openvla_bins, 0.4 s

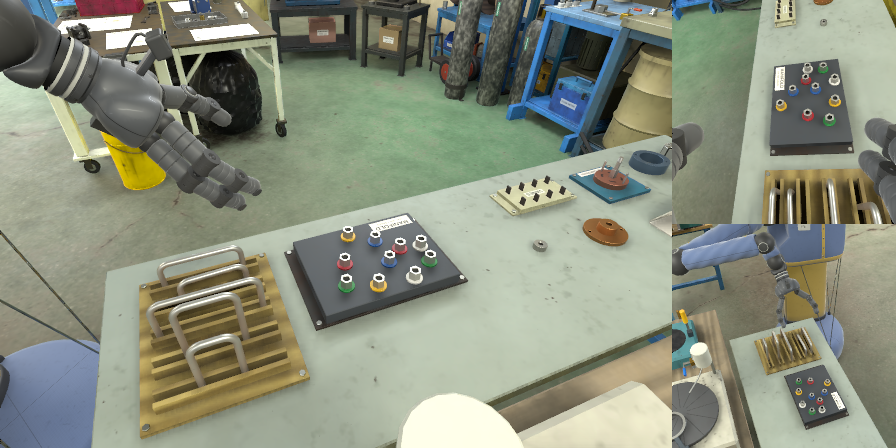R -147 -99 545, 62 29 73, 33 75 -58, 135, tips 0 -80 177, 15 78 178, -15 78 178. Camera 562, -1 -78 -63

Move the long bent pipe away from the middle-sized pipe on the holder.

113 139 149 97 129 134 182 128 134 128 128 115 128 128 115 128
